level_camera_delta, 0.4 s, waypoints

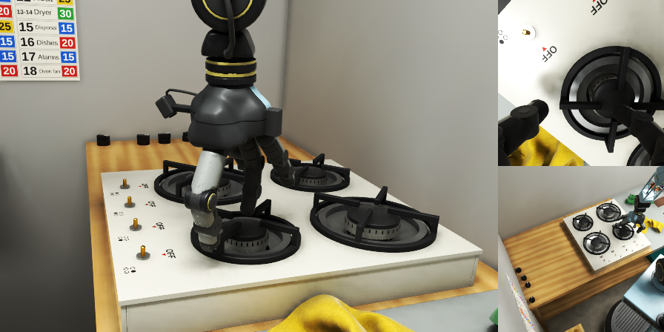R -14 251 585, 3 100 7, 44 -8 89, 79, tips 0 -52 175, 30 125 157, 0 50 178, -30 124 157. Camera 365, 1 30 95, 100 -4 0

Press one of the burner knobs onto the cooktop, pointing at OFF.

R500488500500500500501t500500500i500500500m500500500r500500500
